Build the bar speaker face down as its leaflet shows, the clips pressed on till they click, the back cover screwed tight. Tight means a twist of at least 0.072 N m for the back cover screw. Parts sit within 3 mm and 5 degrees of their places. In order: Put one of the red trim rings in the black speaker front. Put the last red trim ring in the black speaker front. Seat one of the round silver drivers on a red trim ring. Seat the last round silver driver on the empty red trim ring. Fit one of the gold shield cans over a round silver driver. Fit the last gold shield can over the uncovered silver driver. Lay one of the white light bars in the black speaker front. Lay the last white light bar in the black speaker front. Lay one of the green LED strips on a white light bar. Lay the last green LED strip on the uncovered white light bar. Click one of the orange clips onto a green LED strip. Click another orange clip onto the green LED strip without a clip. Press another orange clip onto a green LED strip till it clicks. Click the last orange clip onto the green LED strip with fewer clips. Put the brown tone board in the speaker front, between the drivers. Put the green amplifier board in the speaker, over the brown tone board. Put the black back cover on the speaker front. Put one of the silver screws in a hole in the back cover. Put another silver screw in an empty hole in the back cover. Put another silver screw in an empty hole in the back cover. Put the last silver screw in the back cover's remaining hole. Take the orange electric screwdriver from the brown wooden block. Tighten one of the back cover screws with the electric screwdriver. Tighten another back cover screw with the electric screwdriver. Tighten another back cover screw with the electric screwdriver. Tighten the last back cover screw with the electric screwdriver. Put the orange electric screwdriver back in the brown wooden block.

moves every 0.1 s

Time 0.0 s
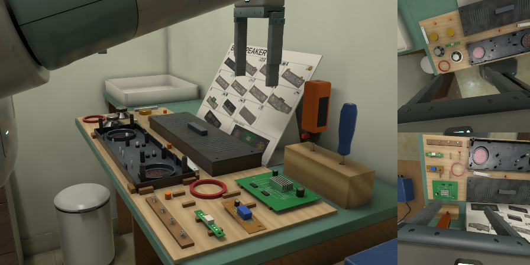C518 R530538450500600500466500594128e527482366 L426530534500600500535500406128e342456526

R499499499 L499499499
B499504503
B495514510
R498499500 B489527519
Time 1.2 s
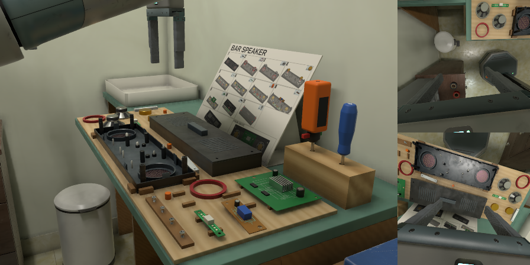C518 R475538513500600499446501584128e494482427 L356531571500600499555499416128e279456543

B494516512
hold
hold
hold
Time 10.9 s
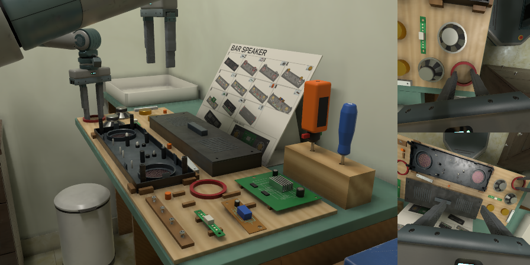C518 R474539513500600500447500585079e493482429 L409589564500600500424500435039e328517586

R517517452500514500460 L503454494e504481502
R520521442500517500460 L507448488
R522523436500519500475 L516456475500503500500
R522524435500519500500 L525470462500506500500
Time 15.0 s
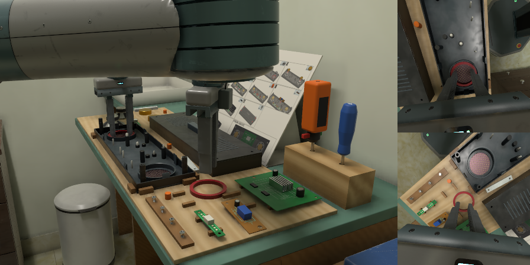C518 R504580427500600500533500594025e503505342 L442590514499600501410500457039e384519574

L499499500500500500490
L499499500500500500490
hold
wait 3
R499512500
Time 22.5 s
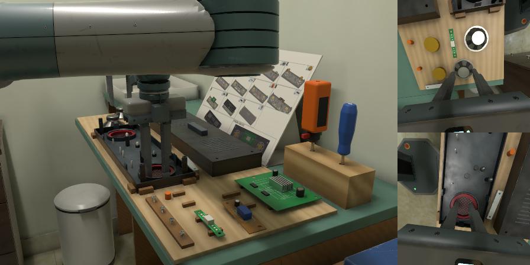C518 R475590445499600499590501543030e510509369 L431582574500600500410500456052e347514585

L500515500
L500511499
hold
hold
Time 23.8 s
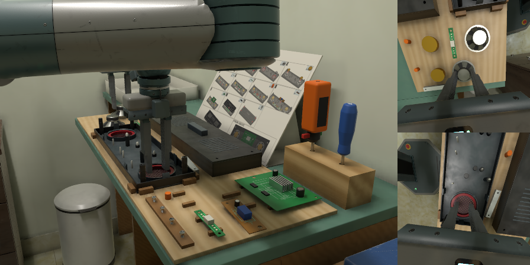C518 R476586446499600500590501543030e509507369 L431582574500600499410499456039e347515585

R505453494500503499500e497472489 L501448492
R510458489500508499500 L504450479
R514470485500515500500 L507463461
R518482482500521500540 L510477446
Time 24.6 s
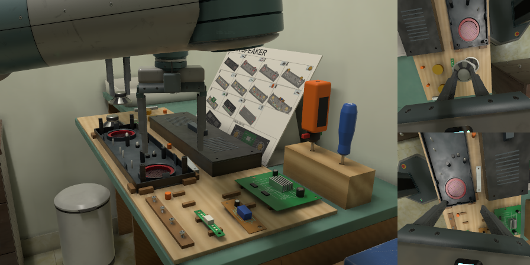C518 R486573436500600500600500507106e506499355 L437567546500600500410500456039e359507583

R525500476499526500500 L511499430e544496488
R525500476499526500500 L511500431e547495485
R526500476499526499500 L511501432
R526500476500526499500 L510508439
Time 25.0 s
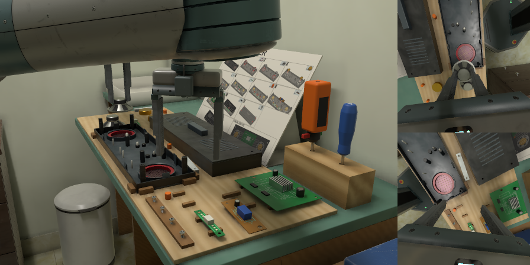C518 R495573428499600499598501478106e504500345 L440567524500600500410500456039e373505579

R526499477500526499500e492502476 L508519452
R525499477500526500500e491500476 L504527468
R525499477500526500500 L501530482
R524500477500526500500 L499525492
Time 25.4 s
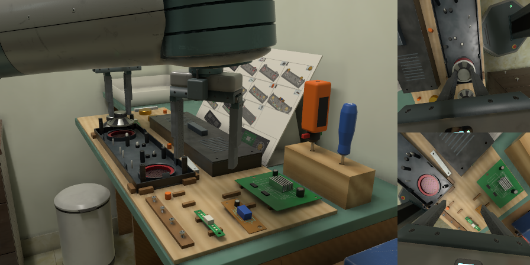C518 R503573421499600500587501451106e501501337 L442575514500600500410500456039e383509575

R525500477500526499500 L499515497
R525499477499526499500
R525499477499526499500
R525499477499526499500
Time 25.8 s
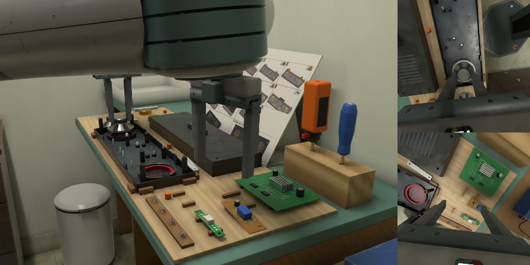C518 R511573413499600500570500428106e498502330 L442578514500600500410500456039e383511575

R525500477500526500500
R524500478500525500500
R521500480500522500500
R516499485500517499500
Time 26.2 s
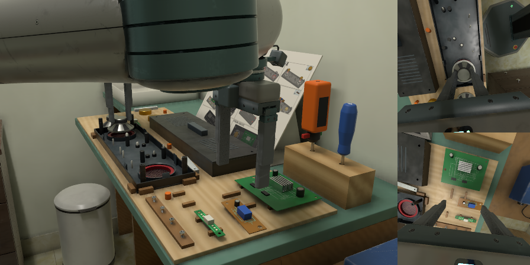C518 R519574407499600500549501413106e495504325 L442578514500600500410500456039e383511575

R509499491
R504499496500505499500
hold
hold
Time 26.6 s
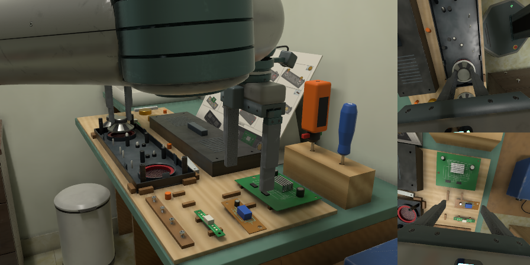C518 R521574405500600500543500410106e494504324 L442578514500600500410500456039e383511575

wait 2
R498498500
L498499501
R497497501
hold
R497498501
hold
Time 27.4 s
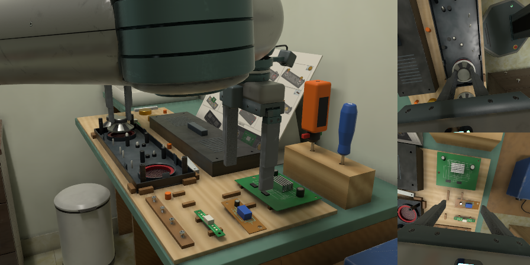C518 R520574405500600500543500410106e494504324 L442578514500600500410500456039e383511575

hold
L499503500
L499508500
L499512500
L499512500
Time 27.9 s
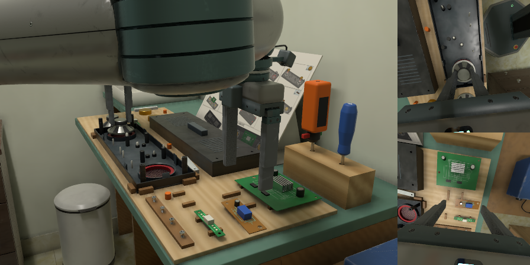C518 R520574405500600500543500410106e494504324 L442580514500600500410500456039e383513575

L499509500
hold
hold
hold
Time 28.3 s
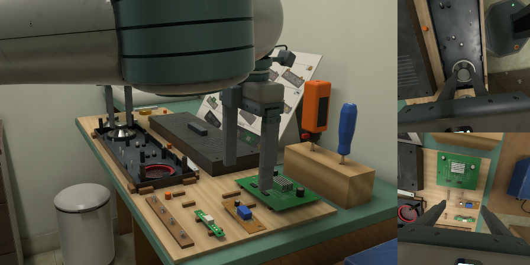C518 R520574405500600500543500410106e494504324 L442583514500600500410500456039e383514575

L498500500500500500510
L498500500500500500503
hold
hold
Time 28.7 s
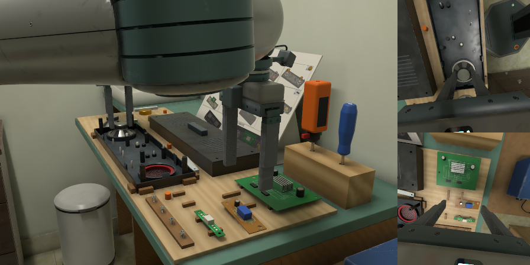C518 R520574405500600500543500410106e494504324 L442583514500600500410500456042e383514575

L499499501
hold
hold
L499499500
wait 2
L498483503
L495469508
L489466525
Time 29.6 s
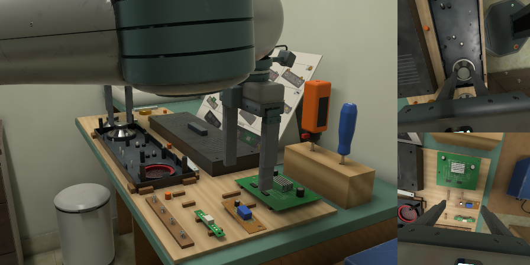C518 R520574405500600500543500410106e494504324 L442578515500600500410500456042e381511576

L481474542500501500500
L475486557e448493519
L472494564500501500510e442498519
L472502563e443502516
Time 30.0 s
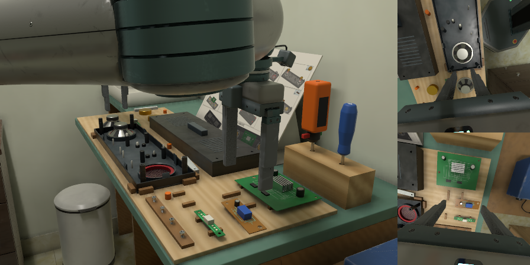C518 R520574405500600500543500410106e494504324 L436573530500600499410500457044e368509581

L474508558e447506513
Re501499502 L480517543
L487521528
L493517514
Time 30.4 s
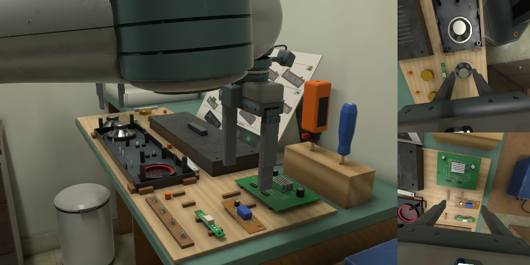C518 R520573405500600500543500410106e494503324 L429578546500600499410500457052e353512585

hold
hold
hold
hold
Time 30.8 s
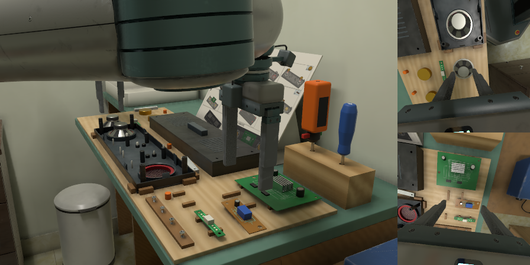C518 R520574405500600500543500410106e494503324 L429580547500600500410500457052e352512585

L499506500
L500513500
L500517500
L500515500
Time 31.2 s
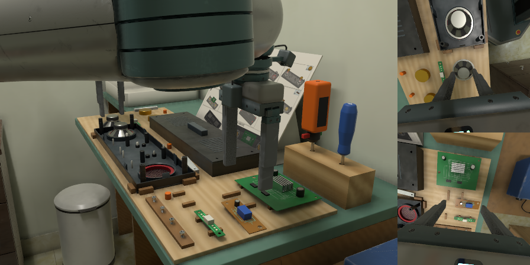C518 R520574405500600500543500410106e494503324 L429583547500600500410500457052e353514585

L499510500
L499506499
hold
hold
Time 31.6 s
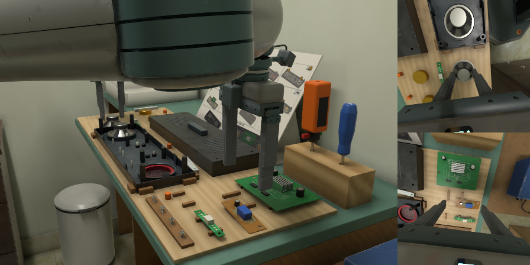C518 R520574405500600500543500410106e494503324 L429586547500600500410500457052e353515585

L499500500
hold
hold
L499499500500500500475
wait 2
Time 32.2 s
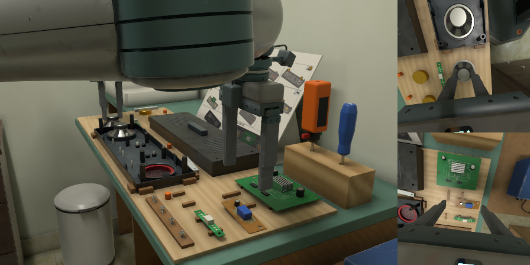C518 R520574405500600500543500410106e494503324 L429586547500600500410500457038e353516585

hold
L499490500
L499474500
L501458497
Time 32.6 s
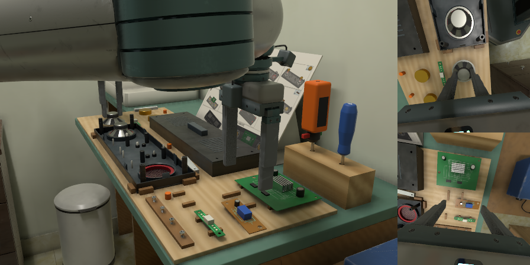C518 R520574405500600500543500410106e494503324 L429582547500600500410500457038e353514585

L502447491
L509450478
L517464462
L524479447e552487487
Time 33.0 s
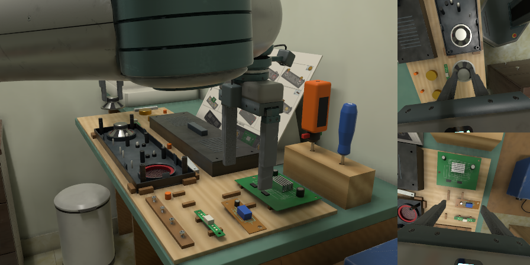C518 R520573405500600500543500410106e494503324 L432568539500600500410500457038e358508584

L528491439e559489483
L529496435
L528498434
L529498433
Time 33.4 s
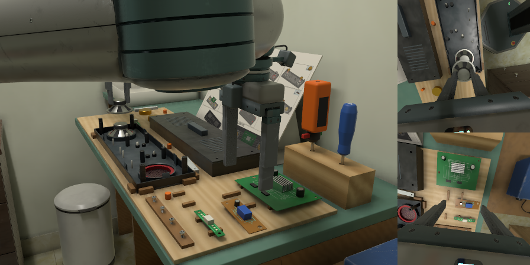C518 R520574405500600500543500410106e494503324 L442567519499600500410500457038e377505577

L529498433
L529499434
L529499434
L529499434500500499500e558495457
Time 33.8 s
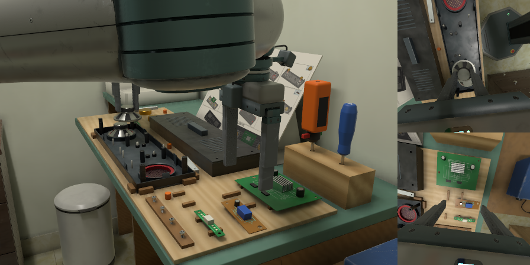C518 R520574405500600500543500410106e494503324 L451567498499600500410499457038e397504566

L529499434
L529499434
L529499434
L529499434
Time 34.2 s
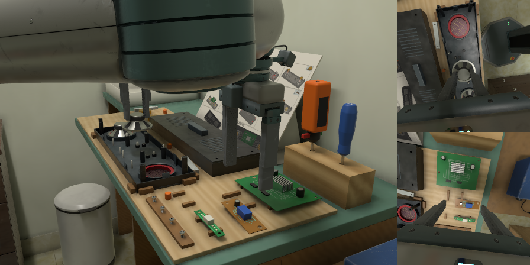C518 R520574405500600500543500410106e494503324 L461567477499600501410500457038e414502551

L529498434
L529499434
L528499434e538497439
L525507441
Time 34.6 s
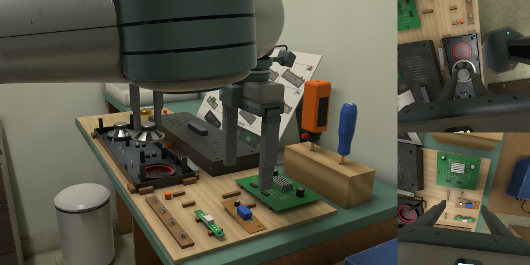C518 R520574405500600500543500410106e494503324 L470567456499600500410500457038e428502533

L520518452
L513527468
L507531483
L502526493
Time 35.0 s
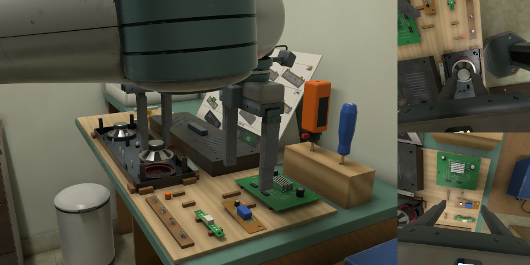C518 R520574405500600500543500410106e494503324 L475576446500600500410500457038e435507520

hold
L499507500
hold
hold
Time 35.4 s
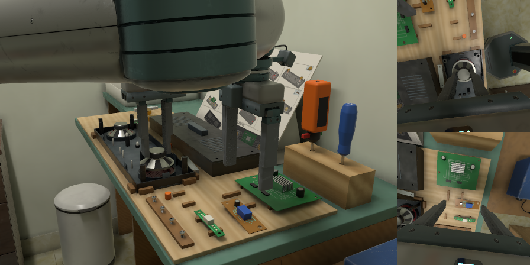C518 R520574405500600500543500410106e494503324 L475578446500600500410500457038e435508520

hold
L498503500
L497507500
L497511500500499501500
L498512501
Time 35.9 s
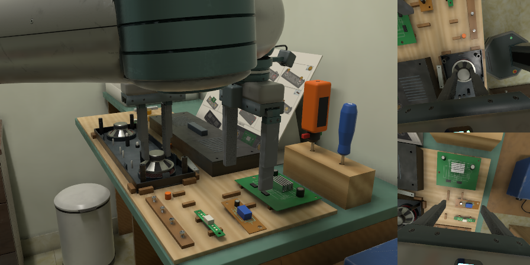C518 R520574405500600500543500410106e494503324 L475580445500600500410500457038e435510520

L499509501
hold
hold
hold
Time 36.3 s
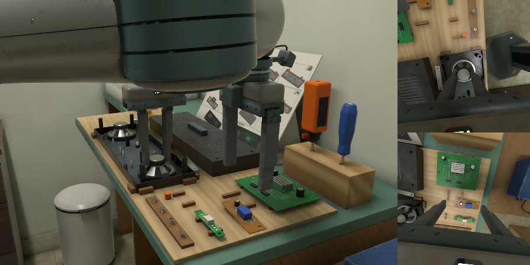C518 R520574405500600500543500410106e494503324 L475583446499600500410499456038e435511520

L498500500500500500510
L498500500500500500503
hold
hold
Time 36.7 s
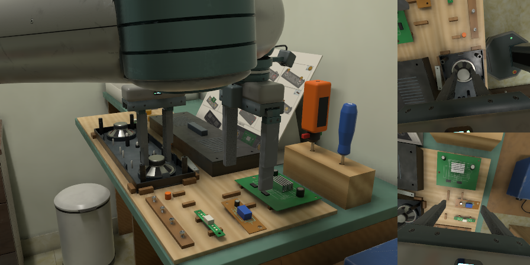C518 R520574405500600500543500410106e494503324 L475583446499600500410499456041e435512520

hold
hold
L498483502500500499500
L497468507
L494465525
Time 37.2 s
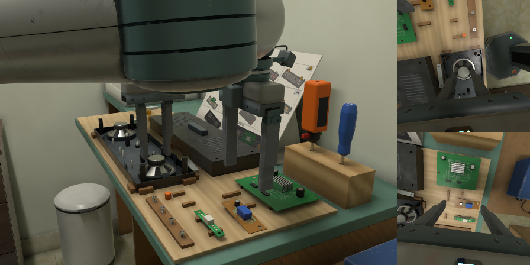C518 R520574405500600500543500410106e494503324 L475578447500600500410500456041e434510521

L490473544e480483538
L487485561
L487492569500499500518
L486497572
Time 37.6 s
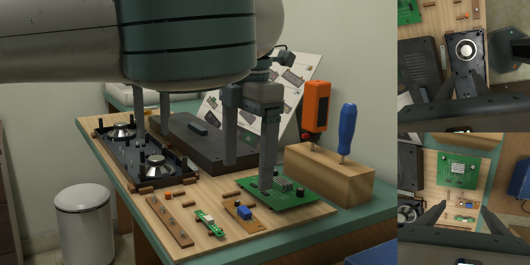C518 R520574405500600500543500410106e494503324 L471573465500600500410500456059e427505535

L485498572
L485499573
L485499573e457501548
L485499573e456502545
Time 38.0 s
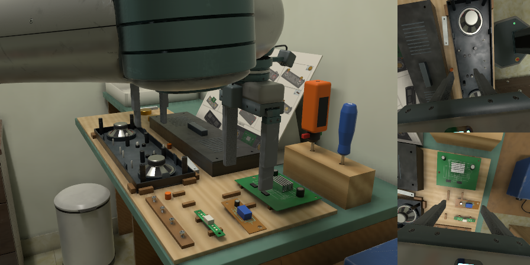C518 R520574405500600500543500410106e494503324 L468573488500600500410500455059e414506552

L485499573e456502541
L484499573500501500500e456502537
L485499573e453502536
L485499574e454501532
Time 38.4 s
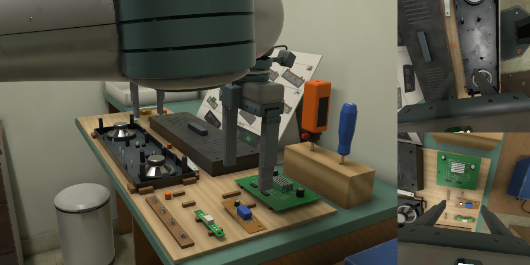C518 R520574405500600500543500410106e494503324 L463573511500600499410500456059e400507565

L485499573
L485499573
L485499573
L485499573
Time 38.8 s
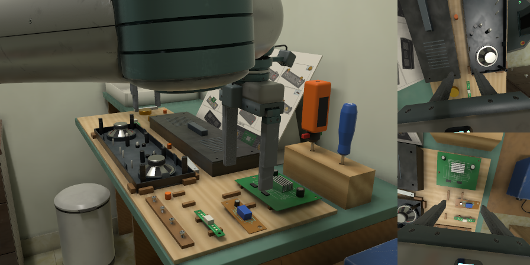C518 R520574405500600500543500410106e494504324 L459573534500600499410500456059e385507574

L485500573
L485500573e467501514
L485499574e469499512
L485499574
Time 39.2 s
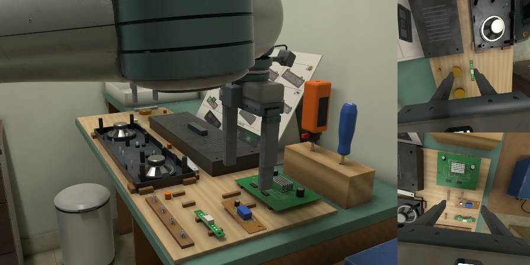C518 R520574405500600500543500410106e494503324 L455573557500600499410500456059e374508579

L485500573
L485505569
L487510562
L490518546
